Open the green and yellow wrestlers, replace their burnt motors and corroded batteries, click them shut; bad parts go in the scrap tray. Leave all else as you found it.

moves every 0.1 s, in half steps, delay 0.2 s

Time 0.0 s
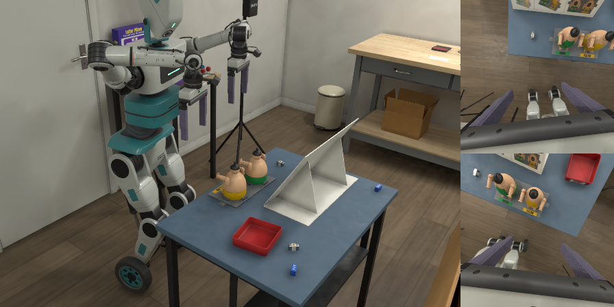C528 R472680632500600500458500409128e397608625 L513676711500600500459500409128e517622785

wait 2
R497498497
R494496491
R491494486498502498500
R485492481e480498502
R480490476500502498500e474498504
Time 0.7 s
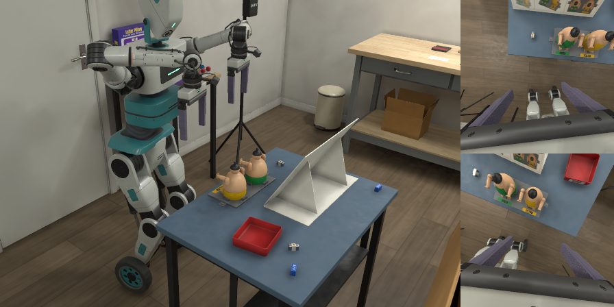C528 R471679631500600500458500409128e396609625 L513676711500600500459500409128e517622785

R475488473500502498500e469500501
R471488470498502498500e466502502
R468488466498502498500e462506502
R466490467499502496500e459510501
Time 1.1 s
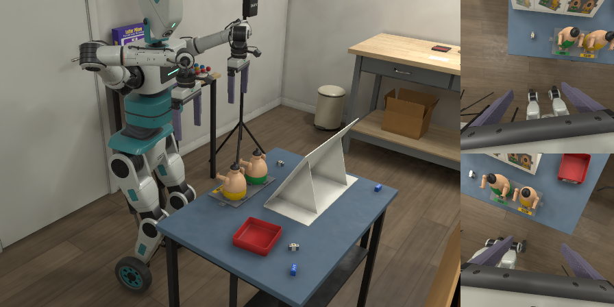C528 R466677625502600499457500410128e391609625 L513676711500600500459500409128e517622785

R462490466e455512502
R458492466502500498500e455514502
R456496469501500496500e453520500
R457500473503498495500e453524500
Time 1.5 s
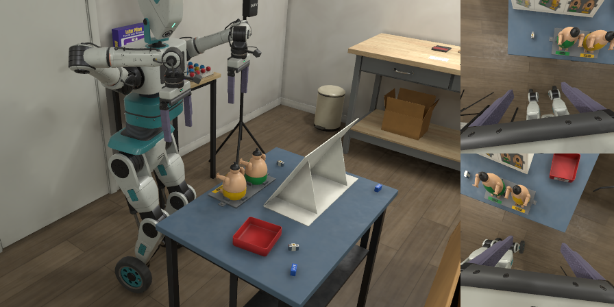C528 R458675618505600499456501410128e381611625 L513676711500600500459500409128e517622785

R456504477505496497500e457530499
R459506481505494497500e459534499
R464512486505492495500e463538498
R467516491507490494500e467542497
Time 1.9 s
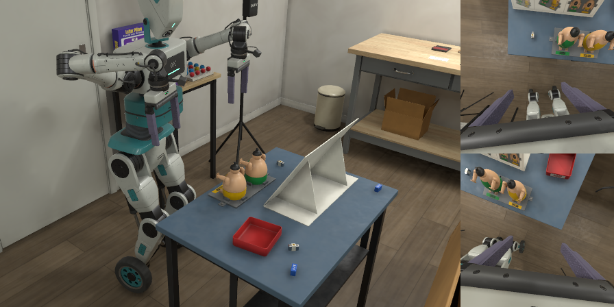C528 R449675612509600502458506409128e371617625 L513676711500600500459500409128e517622785

R472520496507488494500e472544496
R480522500507486494500e478546495
R487524507509482494500e486550491
R492526512509478494500e493550489
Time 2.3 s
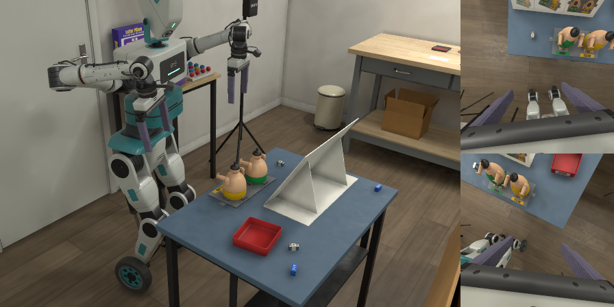C528 R442679610514599509466513407128e363627624 L513676711500600500459500409128e517622785

R501526514507476494500e501550487
R508522519505474495500e509548486
R513520522505470495500e515546484
R518518525503468495500e522546481
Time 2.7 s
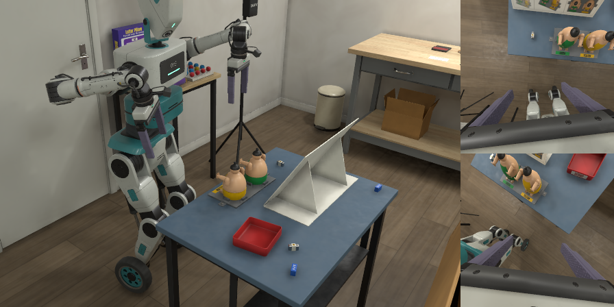C528 R441684613517597518484520403128e361638622 L513676711500600500459500409128e517622785

R524514525501468496500e529540483
R526508525501466496500
R526506525499464496500e535526484
R528502524495466495500e538516485 Le498496500
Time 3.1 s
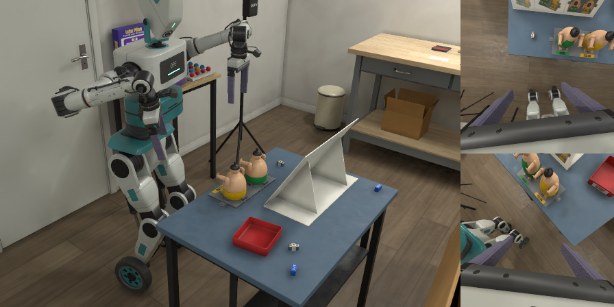C528 R446687618515596524509523403128e365648618 L513676711500600500459500409128e517622785

R528498524493466497500e538510485
R530492522491464498500e544502486 Le498498500
R527490519491466498500e542496488
R522486516489468498500e539492491 Le500502500
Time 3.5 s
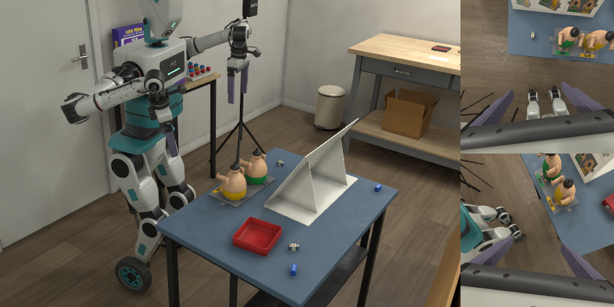C528 R452687624511596524536519408128e374652615 L513676711500600500459500409128e517622785

R520488514488470501500e538488494
R519486510488472501500e534484495 Le500500498
R516484509488474501500e530478497
R514482507488478501500e530480497
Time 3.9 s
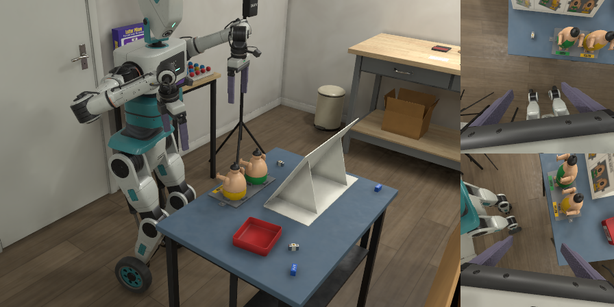C528 R457685627506598518557511418128e383650613 L513676711500600500459500409128e517622785

R512484506488480503500e526480498
R509486502488482503500e522482499
R506486501490484502500e516482500
R504486501490486502500e515482501
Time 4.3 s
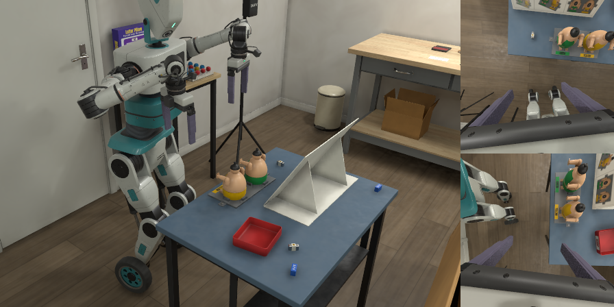C528 R459681629503600509570505429128e390646612 L513676711500600500459500409128e517622785

R504488499492490502500e513484501
R504490499494492501500e506488501
R502492500494494501500e506490501
R502496500496496501500e504492501
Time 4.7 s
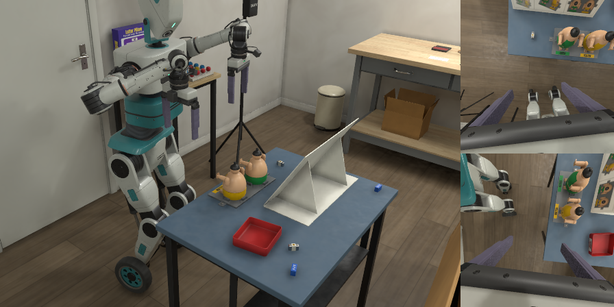C528 R460678629500600502577501436128e393642612 L513676711500600500459500409128e517622785

hold
hold
hold
R520510500500500500484
R542522497
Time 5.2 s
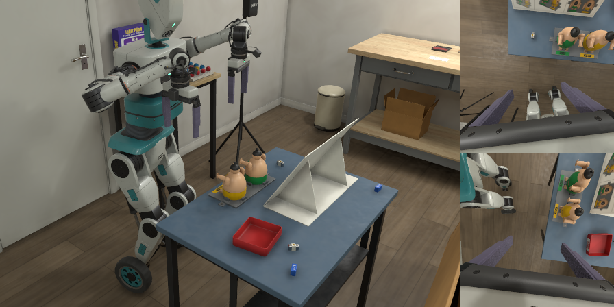C528 R461678628500600500578500438128e394640612 L513676711500600500459500409128e517622785

R564534494
R581542494
R589546494
R588546492
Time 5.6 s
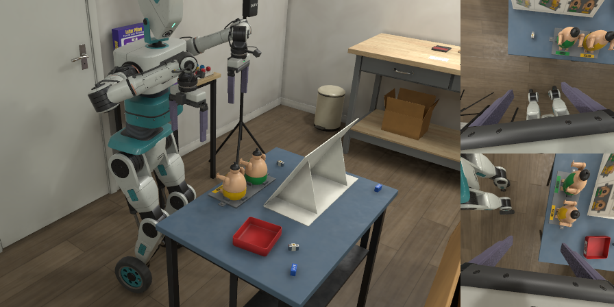C528 R469682628499600500578501438126e401640612 L513676711500600500459500409128e517622785

R588546492e567504514
R588548492e572504519
R589546494e571506523
R587544493e572512527
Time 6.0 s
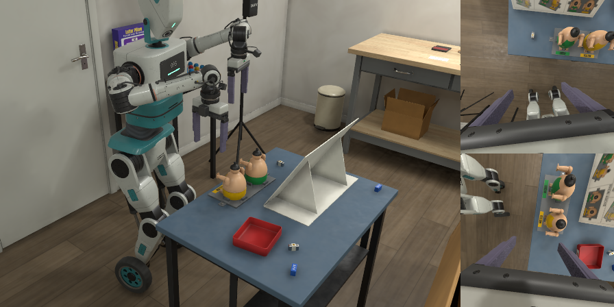C528 R489692627499600501578501438112e417641615 L513676711500600500459500409128e517622785

R570534494
R551526497
R526512496
R508502498
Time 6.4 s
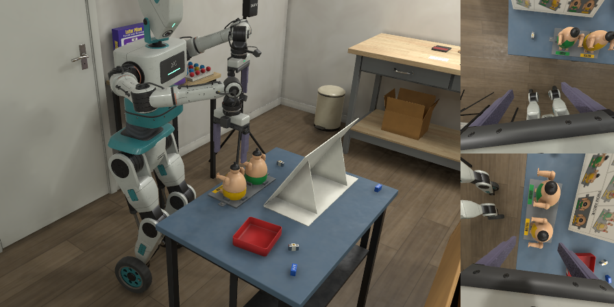C528 R507702626499600501578501438112e433644621 L514676711500600500459500409128e517621785

hold
hold
R500524498500498500500
R499554496
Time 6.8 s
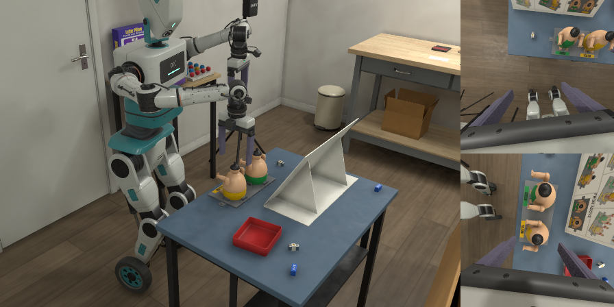C528 R510703625500600500578500438112e436644622 L513676711500600500459500409128e517621785

R499582496
R500596498
R500596500e496534499
R500588502
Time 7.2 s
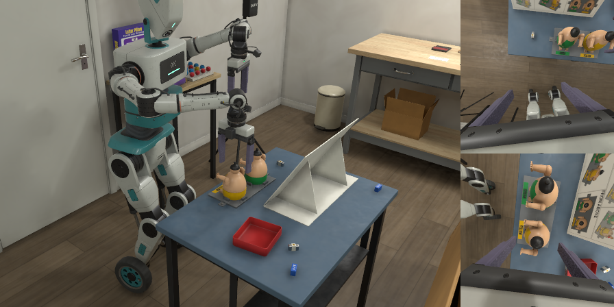C528 R510714625500600500579500438112e435649622 L513676711500600500459500409128e517621785

R500570502
R500550500
R500526498
R500508500
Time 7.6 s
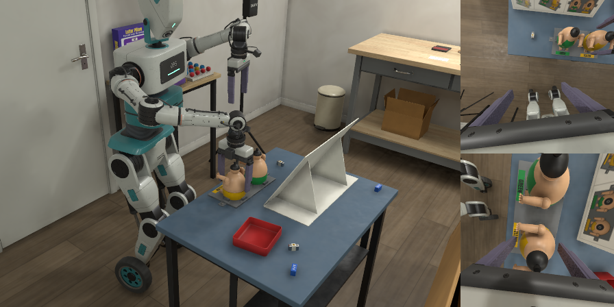C528 R510733625499600500579501438112e436657622 L513676711500600500459500409128e517622785

hold
R500498500500500498468
hold
R500500500500500500500
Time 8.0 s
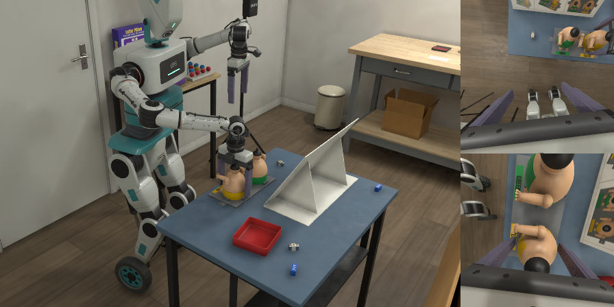C528 R510737625500600500579500438112e436659622 L513676711500600500459500409128e517622785

hold
hold
hold
hold
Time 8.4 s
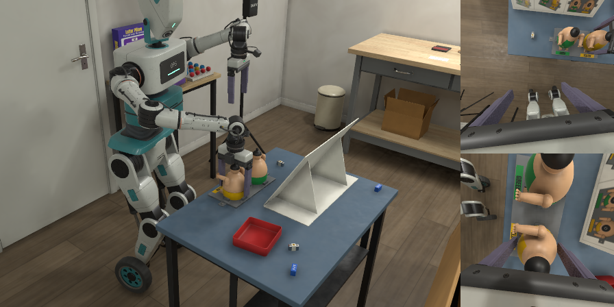C528 R510737625500600500579500438095e435659622 L513676711500600500459500409128e517622785

R500502500495500495500
R500502500489500488500
R500504500488500484500
R500508498489500486500
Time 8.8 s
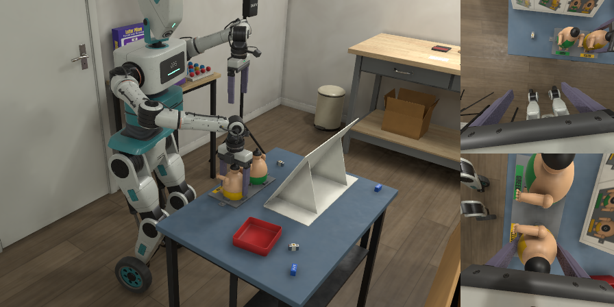C528 R510737625501600499579498438091e434659622 L513676711500600500459500409128e517622785

R500510500
R500512498
R500508498508500510500
R500502498517500519500
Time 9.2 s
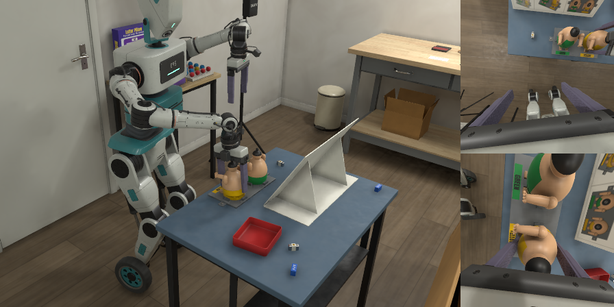C528 R510736625510599492578487439091e430658619 L513676711500600500459500409128e517622785

R502498500511500514500
R500496502503500505500
hold
hold
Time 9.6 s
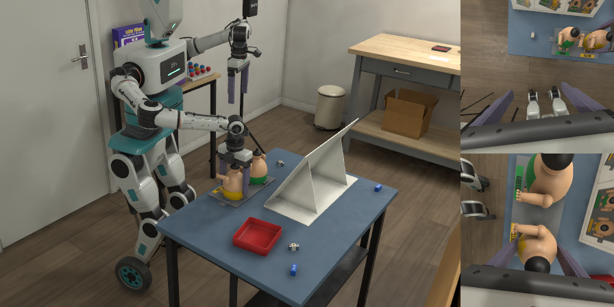C528 R510736625500600500579500438091e435659622 L514676711500600500459500409128e517622785

R502486500
R500468498
R497442495e495470495
R489428486e486462491
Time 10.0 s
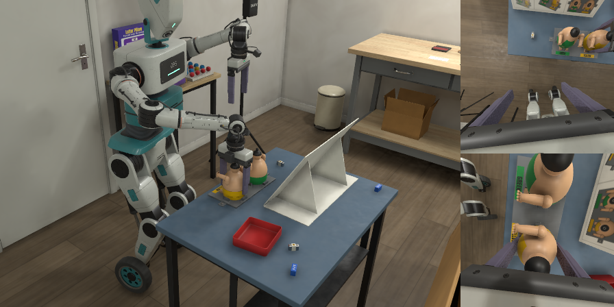C528 R510735625500600500579500439091e435658622 L514676711500600500459500409128e517622785

R472452457
R453490429
R444514416
R444522416
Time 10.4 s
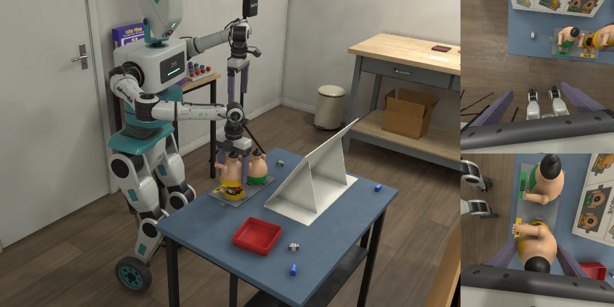C528 R507723620500600499579500439091e432652620 L513676711500600500459500409128e517622785

R445524418
R444524416e462506488
R446524416e467502491 Le502506500
R444524416e472504492
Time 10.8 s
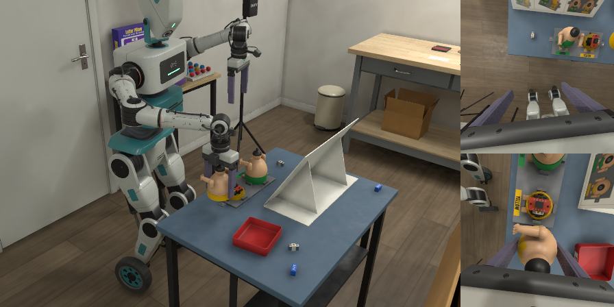C528 R495727601500600500579500439091e421655616 L513676711500600500459500409128e517622785

R444524416
R447524420
R456536432
R468544450
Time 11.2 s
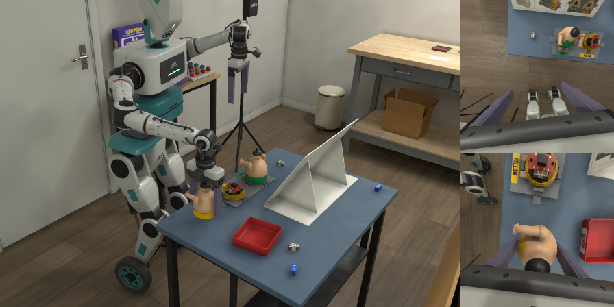C528 R482732582500600500579500439091e415656614 L514676711500600500459500409128e517623785

R484540473
R494526491
R500512500
hold
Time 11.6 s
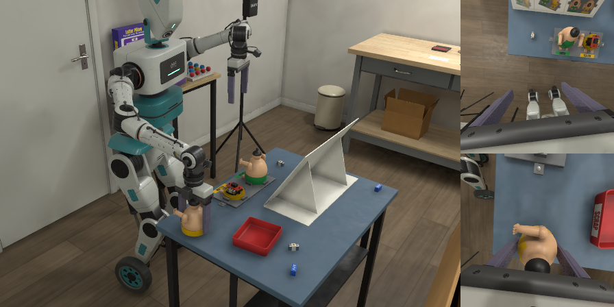C528 R475741571500600500579500439091e415660614 L513676711500600500459500409128e517623785

hold
R500502500502500500521
hold
hold
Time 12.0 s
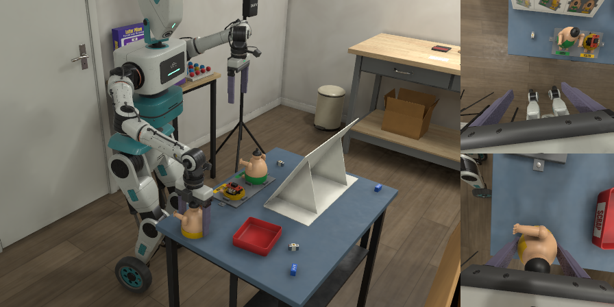C528 R475742571500600499579500438091e415661614 L513676711500600500459500409128e517623785

hold
hold
hold
hold
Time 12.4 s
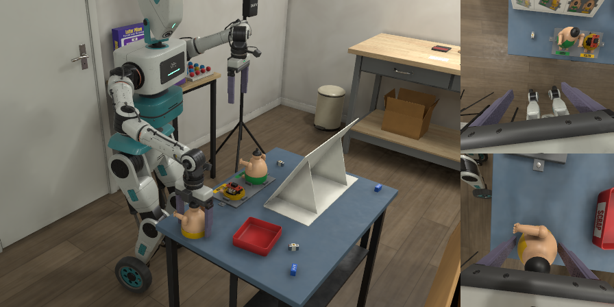C528 R475742571500600500579500438112e416661614 L513676711500600500459500409128e517623785

hold
R500474500
R500444502
R503418505e488460494
R509406512
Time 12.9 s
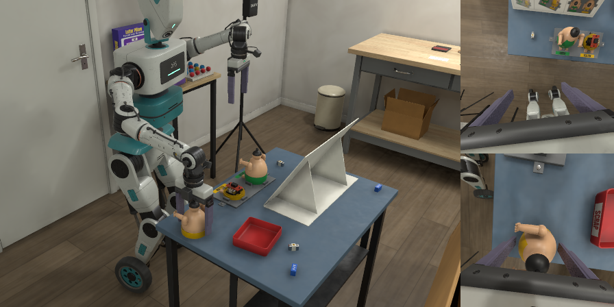C528 R475738571500600500579500439112e415660614 L513676711500600500459500409128e517623785

R527422537
R543448564
R555472580
R562486584500500500500
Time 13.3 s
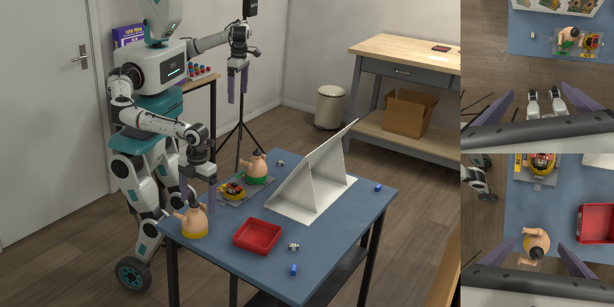C528 R479721577500600500579500438112e413652613 L513676711500600500459500409128e517623784

R562492586
R562494586e538494512
R563492588e542492515
R561492589e549496518
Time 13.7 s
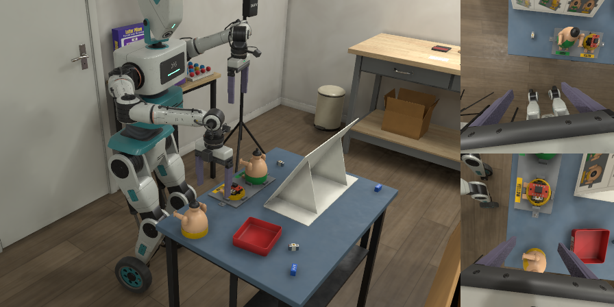C528 R492717596500600499579500438112e419651615 L513676711500600500459500409128e517623784

R560492587e556494522
R562492586
R562492586
R560492587
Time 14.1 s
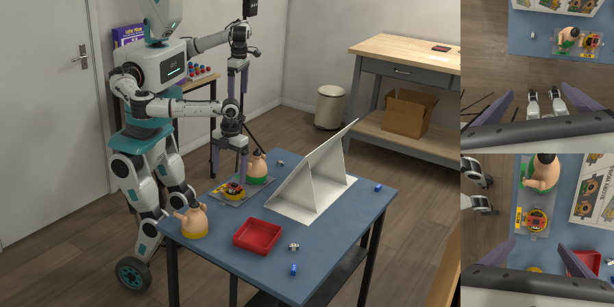C528 R506716616500600499579500438112e430649619 L513676711500600500459500409128e517622785

R562492586
R562492586e566492549
R562492586e566490555
R560498583e558494557
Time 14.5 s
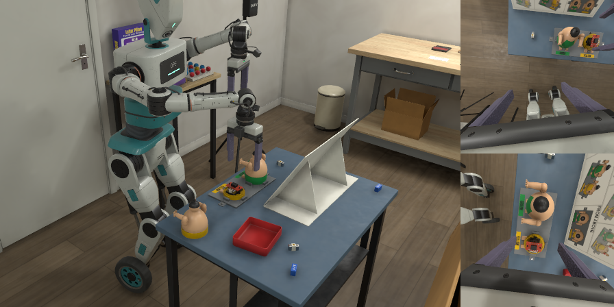C528 R520714635500600500579500438112e443649627 L513676711500600500459500409128e517622785

R545530566e543514546
R530564541
R515584519
R505584505
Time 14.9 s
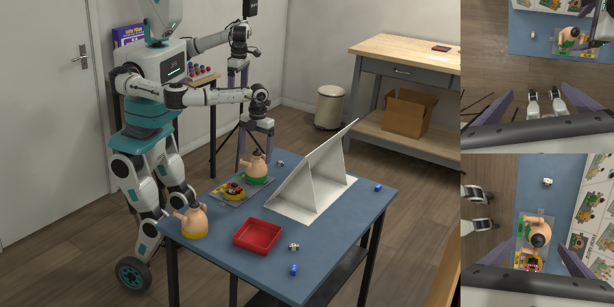C528 R531718652500600500579500438112e456649639 L513676711500600500459500409128e517622785

R500570498
R500552500
R500528500
R500510500
